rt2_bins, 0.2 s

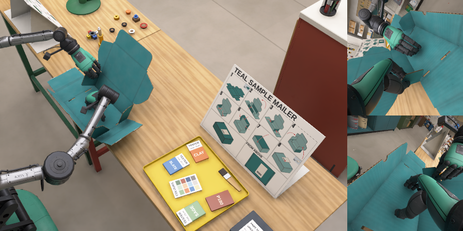R 605 -29 836, 0 1 -100, -9 100 1, 73, tips 16 2 124, 21 90 125, 4 90 125, -13 92 122, -28 93 108. L 681 120 888, 34 0 -94, 1 100 0, 0, tips 16 -39 124, 20 -51 125, 5 -51 124, -13 -49 122, -27 -49 110. Base. Camera 274 -984 2048, 38 48 -79, 79 -61 0

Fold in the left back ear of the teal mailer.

0 128 128 128 128 128 128 66 128 128 128 128 128 128 128 128 128 128 128 128 128 128 128 123 126 127 130 111 144 254 128 128 128 128 128 128 128 128 128 128 128 128 128 128 128 128 128 128
